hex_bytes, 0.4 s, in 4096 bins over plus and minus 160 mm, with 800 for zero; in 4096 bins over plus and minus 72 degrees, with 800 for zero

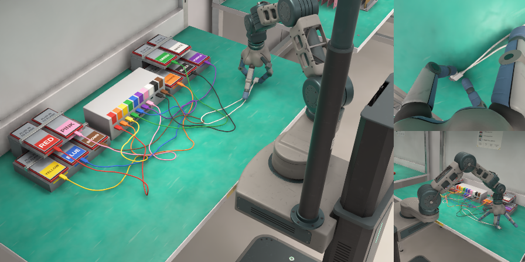R 222 1175 1713, 6 99 13, -93 1 37, 23, tips 0 -21 157, 124 0 138, 0 21 157, -124 0 138. Base. Camera 1201, 0 64 77, 100 0 0

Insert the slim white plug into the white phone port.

80F7FA84F800800800D98800800800800800800800800800800800800800800800
